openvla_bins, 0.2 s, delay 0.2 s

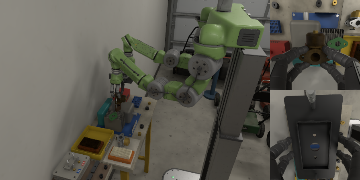R -47 -104 1488, 0 86 51, 97 14 -22, 96, tips 18 -56 147, 18 56 147, -18 56 147, -18 -56 147. L -108 25 1298, -1 86 52, -27 49 -82, 28, tips 20 22 146, 18 -22 146, -18 -18 145, -18 19 146. Base. Camera 1771, 0 -86 -51

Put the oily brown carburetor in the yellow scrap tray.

128 128 128 128 128 128 164 128 128 128 128 128 128 128 128 128 128 128 128 123 113 112 128 128 128 26 128 128 128 128 128 128 128 128 128 128 128 128 128 128 128
